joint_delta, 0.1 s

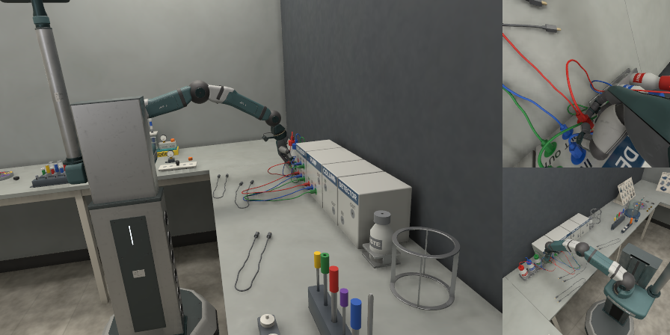R joints 83 67 54 38 -95, 110 -719 96, -56 -40 -73, 81 -4 -59, 0, tips 16 36 105, 19 57 108, 6 45 63. Torso joints 690. Base. Camera -1425 -339 588, 95 -11 -30, -14 -99 -8

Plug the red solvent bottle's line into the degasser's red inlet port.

R500509479517498501t505521486i505477483m500500500 B500500500
